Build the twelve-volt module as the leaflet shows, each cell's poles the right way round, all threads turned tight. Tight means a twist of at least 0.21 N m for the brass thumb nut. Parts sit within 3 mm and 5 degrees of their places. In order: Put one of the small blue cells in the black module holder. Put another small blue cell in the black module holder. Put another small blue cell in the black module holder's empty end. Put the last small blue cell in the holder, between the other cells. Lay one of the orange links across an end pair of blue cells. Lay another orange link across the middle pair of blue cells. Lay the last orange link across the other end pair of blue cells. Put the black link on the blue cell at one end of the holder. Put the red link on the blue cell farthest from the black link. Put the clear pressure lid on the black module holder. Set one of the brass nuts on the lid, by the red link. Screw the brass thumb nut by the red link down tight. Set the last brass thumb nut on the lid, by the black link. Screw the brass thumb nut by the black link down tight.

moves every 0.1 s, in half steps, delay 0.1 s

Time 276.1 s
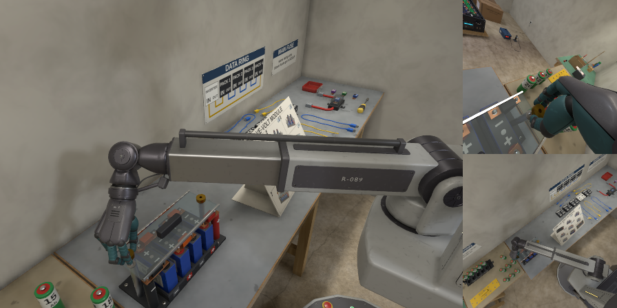C534 R439650370500600500482500402021t516530622i524565623m506567623r492529564l483531556e465601398

hold
R501500501t500506498i499498499m501495498l500500502
R503508503t500505498i499499499r499500500l501500503
R504514502t499504499m500496499r499500501l501500504
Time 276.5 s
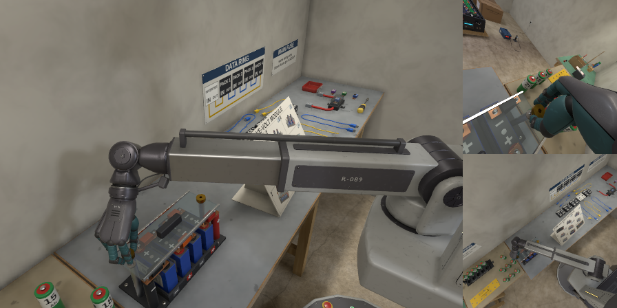C534 R439651370500600500482500402021t516530622i523565623m507567623r492529564l483531557e465602398

R504512502t500506498i500499500r499500502l501500504
Rt500511497i500497500m500494499r500501500l501500502
Rt501514495i500495499m500492497r500500498
R500500503t501513496r500500496l500500499
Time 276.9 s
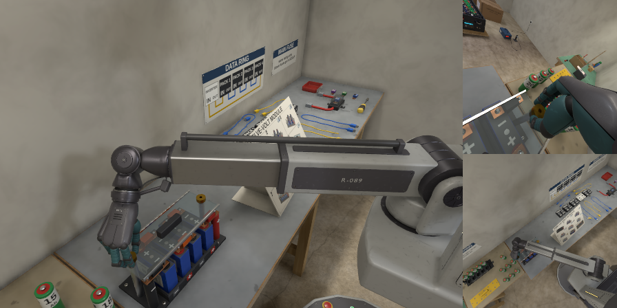C534 R440653369500600500482500402021t516530621i523566623m506568623r492529567l483531559e466603398

Rt500511497m500491497
Rt500510497i499496499l500500499
hold
Rt501511497m499492498
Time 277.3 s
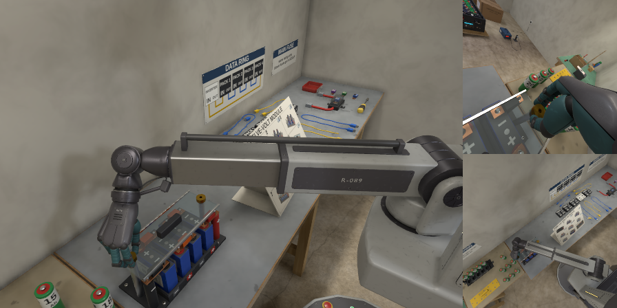C534 R440653369500600500482500402021t516530622i523565623m507567623r492529564l483531557e466603398

Ri500497500m499493498l501500500
R499502501t501510497
R499506501
R499508501t500507498
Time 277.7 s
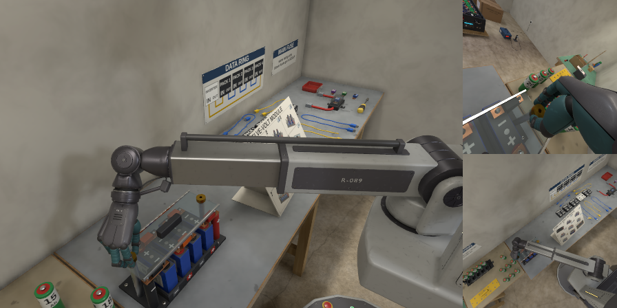C534 R440654369500600500482500402021t516530622i524565623m506567623r492529564l483531557e465604398

R500506503t500506498i499498499m500494498l501500502
R500504503t499505498m500495498r500500501l501500503
R500502503t499505499i500499500r499500503l501500504
Rl501500505
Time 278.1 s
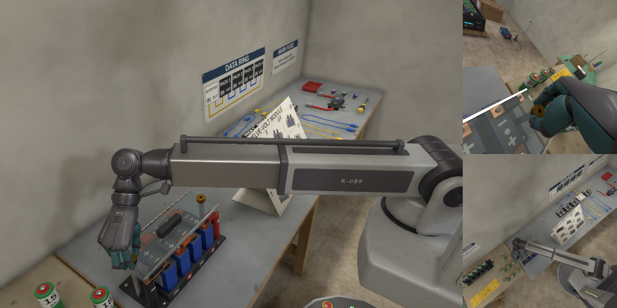C534 R440655369500600500482500402021t516530622i523565623m506567623r492529566l483531559e465605398

Rt500510497i500497499m500494498l501500503
Rt500511496i499496499m500493498r500500497l501500500
Rt500510497l501500498
hold
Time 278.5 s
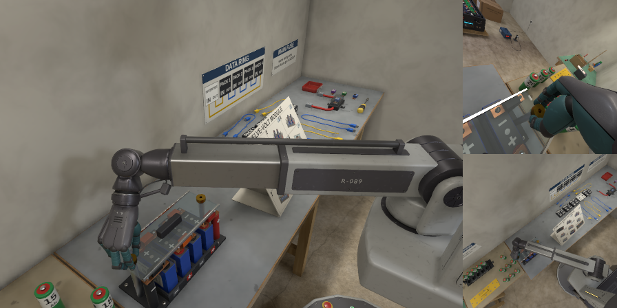C534 R440655369500600500482500402021t516530622i523565623m506567623r492529567l483531559e465605398

Rt500511496r500500496l500500498
R500500503500504500500t500509497i500497499m500494498
R500500503500528500500
R499500501500558500500l501500501
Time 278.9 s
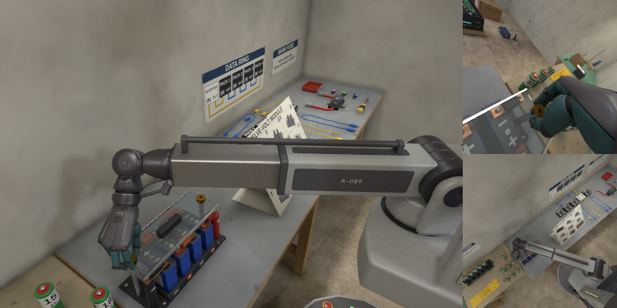C534 R440655369501600500473500404021t516530621i524565623m507568623r492529564l482531557e468605397

R499502501500584500500t500510497m500493498
R497502500501602501500t500512497i499496500m499492498l501500501
R496500501501608501500t500515495i499495499m499491497
R497500503501608501500t501517494i499494499m499490497l501500500
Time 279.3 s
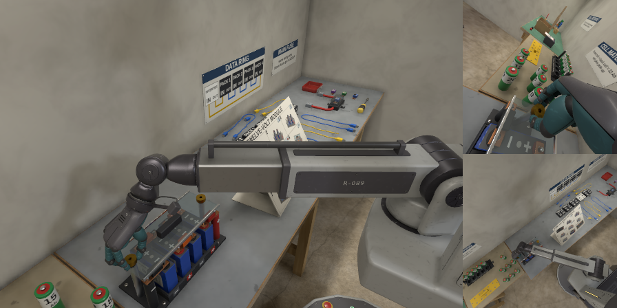C534 R439655369501600500416501446020t516530622i524565623m506567623r492529564l483531557e485605389

R496502504501608501500t501516495
R496502504501610501500t500514495i499496499m500492497
R497500506501610501500t499512496m500493498
R497500506501610501500t499511496i499497499m500494498
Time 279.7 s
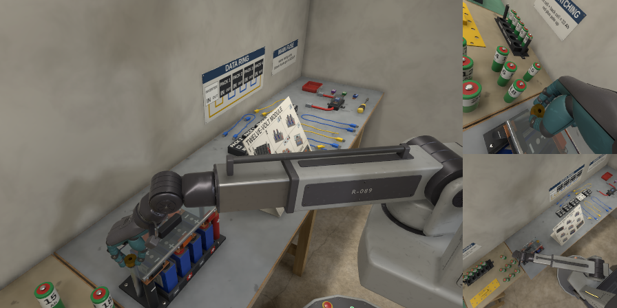C534 R439655369501600499403501525020t517530622i524565623m507567623r492529564l483530557e491605371

R498500507503610500500
R498500507503610500500
R501500507503610500500t499515496m499493498
R501500507501610499500t500517494i499496499m499492497
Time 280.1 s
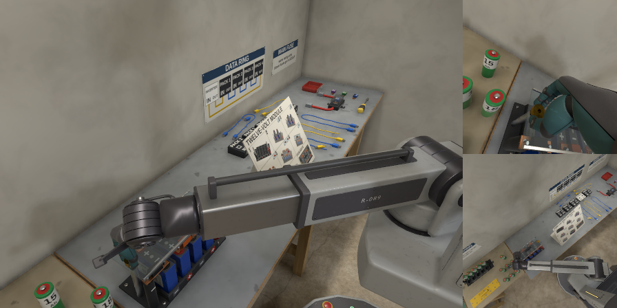C534 R439655369499600499454500589021t517529622i524564622m507566623r492529564l483530557e479605354

R501500507500610497500t500519493i499495499
R503500506500606497500t499517494
R503500506500592497500
R503498506500574497500
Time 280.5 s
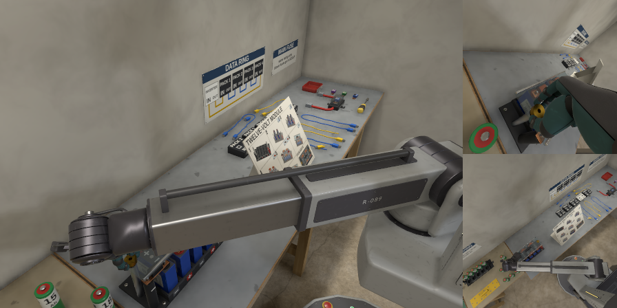C534 R438655369499600500529500596020t517529622i523564622m506566623r492529564l483530557e459605350

R504498504500544497500
Rt499515495i499497500m500493498
hold
Rm500494498
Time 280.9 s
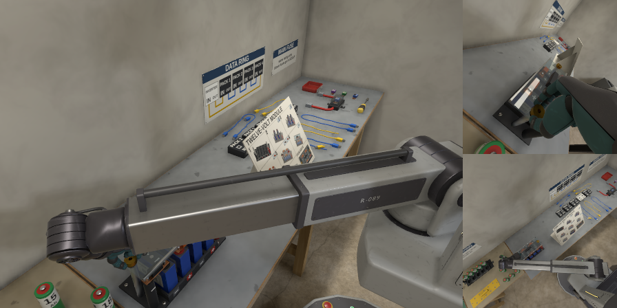C534 R439655369499600501547500588021t516529622i523564623m506566623r492529564l483530557e453605350

R504500504t499511496i500498499m500496498
Rt500504499i500499500m500499500r500500499
R504500504497496497500t501500500i500501500m500501500r500500499l500500499
R503500503497486497500t500500499r499500500l499500500
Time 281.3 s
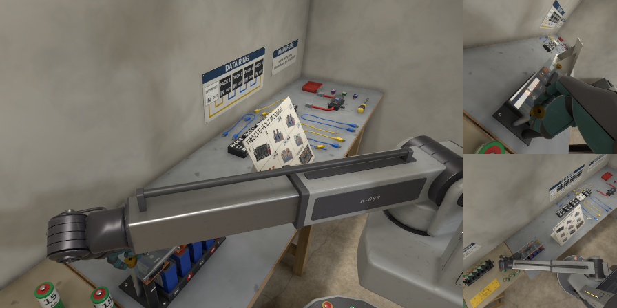C534 R439655370500600500546500589023t517527622i523564623m506566623r493529564l483530557e454605351

R503500503499476499500t499500500i500502500m500501500r499500500l500500501
R501500501499456499500i500502500m500502500r500500501l500500501
R501500501499434499500t499499500i500504500m500504500
R501502501499414499500t498497500i500506500m500505500r500500503l501500502
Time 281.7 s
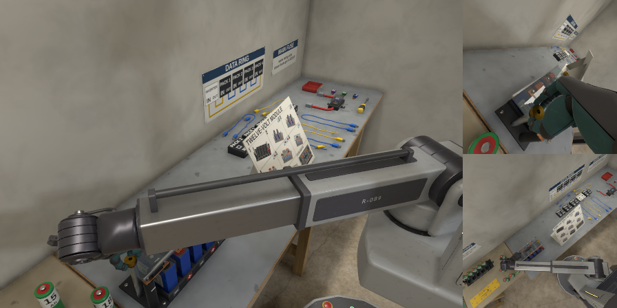C534 R439655370500600500507500600029t517525622i523568623m506569623r492529565l482530557e462605349

R500502500499398499500t498497499r499501506l501501508
R500500500499392499500l500501506
R500500500500392500500t499500500l500500506
R501500501499394501500r500501503l500501506
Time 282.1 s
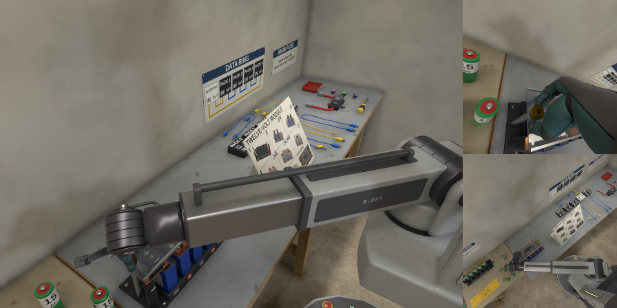C534 R438655369501600501441500581034t515522622i523572623m506572623r491530571l482531563e481605356

R501500501497392500500r500501503
R501500501497392500500r500501503l500502504
R500500503497392500500r500501503l500501502
R500500503497392500500l500501502
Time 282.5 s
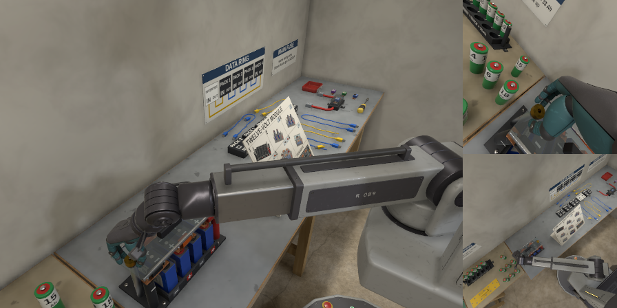C534 R439656369501600501401501513034t515523622i523572623m506572623r492531575l482532568e491605373

R501500501497394500500r500500502
R503498503496392501500r500500502l501501502
R501498504496392501500
R500498503497390500500
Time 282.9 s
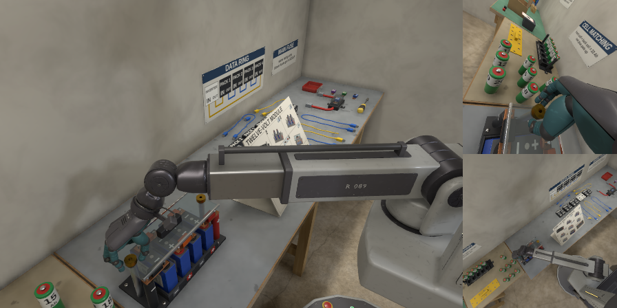C534 R439656369501600501422501437034t515523622i523572623m506572623r492531578l482533570e483605390

R500498503497392500500l500500501
R500498503496392498500
R498498504496392498500
R498496504496392498500
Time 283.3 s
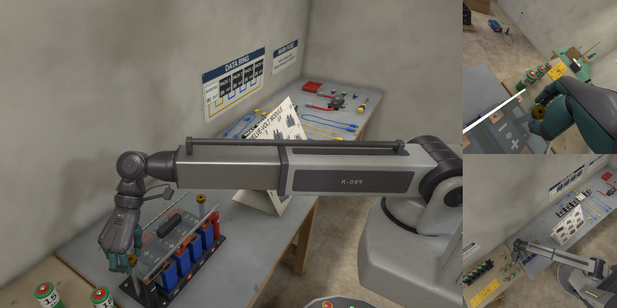C534 R439656369500600501501501400034t515523622i523572623m506572623r492531578l482533570e463605397

R501496504496394498500
R500496503497408497500
R498498504499426499500
R500498503499456499500
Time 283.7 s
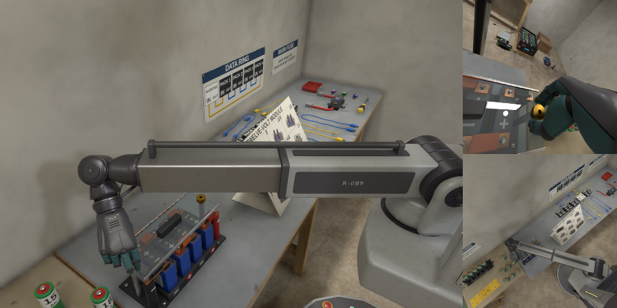C534 R439656369500600501559501419034t515523622i523572623m506572623r492531578l482532570e446605391

hold
hold
hold
R499498501t500504500i501496500m500496500
Rt500505500i501495500m500495500
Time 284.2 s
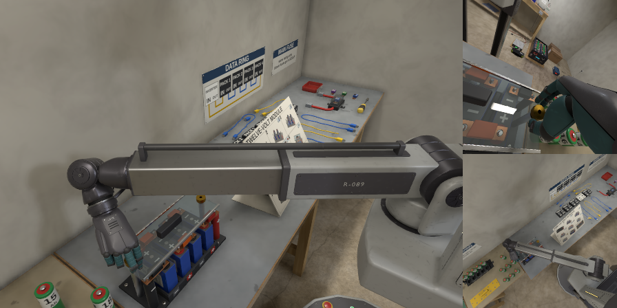C534 R439655369500600500561500421033t515524622i523571623m506571623r492531578l482532570e444605390

Rt500505500i500495500m500495500
Rt500502500i500499500m500499500
Rt501511497i499496499m500496498r500499498l501500499
Rt502521492i499491497m499491496r500499496l501499496
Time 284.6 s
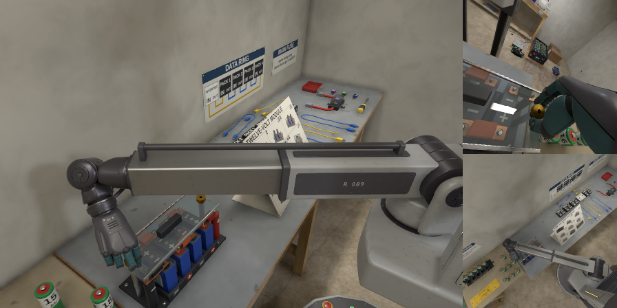C534 R439655369500600500561500421026t515526622i524567623m506567623r492531578l482532570e444605390

Rt502517494i499493498m500493497l502499496
Rt502520493i499493498m500492497r500499496l502499496
R501498501500514500500t503525490i498490498m500490496r500499496l501499496
R501498501500542500500t504530487i498487497m499487495r500499496l501499496
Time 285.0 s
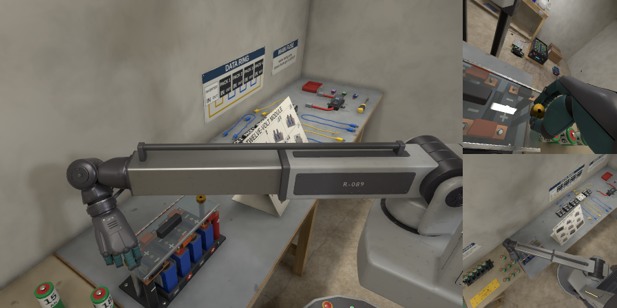C534 R439656369500600501554500416022t515528621i523565622m506565622r492530573l483531564e445605391

R503498500499572501500t505532485i498485496m499485494r500499496l501499496
R501498499499594501500i498484495r500499496l501500496
R500498500500606500500t504530486i498486496m500487495r500499496
R500498500501610501500t504527488i499488496m500489495r500499496l500500498
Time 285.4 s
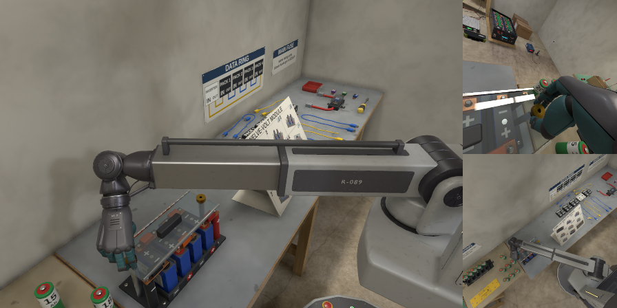C534 R439655369501600500495500400021t515529621i523564622m506565622r492529569l484531560e461605397

R500498500500610503500t503524490i499489497m500490496r500499496l500500498
R500498500500608503500t503521492i499491498m499492497r500500496
R500498500500610503500t503520493i499492498l500501498
R499498501501612501500t503519493m499493497r500500497
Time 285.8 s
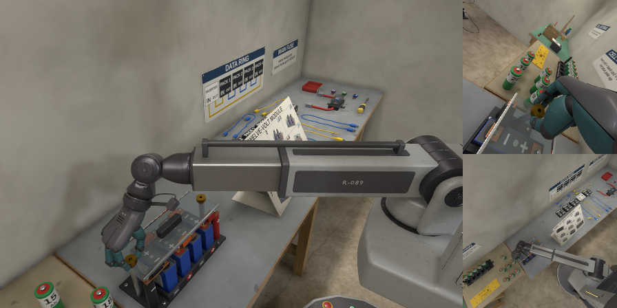C534 R439656369501600500423501437021t515528621i524565622m506565622r492528566l483531557e482605391

R499498501501610501500t503518494i499492498r500500497
R497498500503610503500t503517494
R497498503503608503500t503520493i498491498m500492497
R497498503503610503500t504522492i498490498m500491497
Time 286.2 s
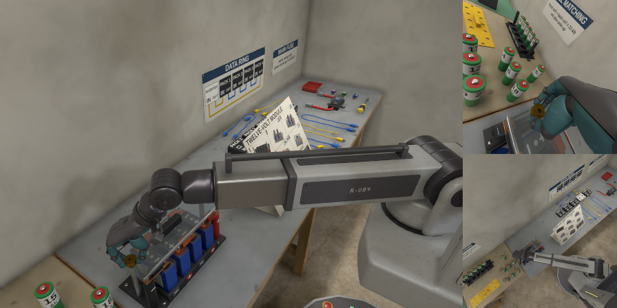C534 R439656369501600499401502515021t515528621i524565622m506565622r492528564l483531556e491605374

R497496503503610503500t504524491i498489497
R497496506501612501500
R497498506501612501500t504525491i498487497m500488496
R497496506503610500500t503524491m500489496
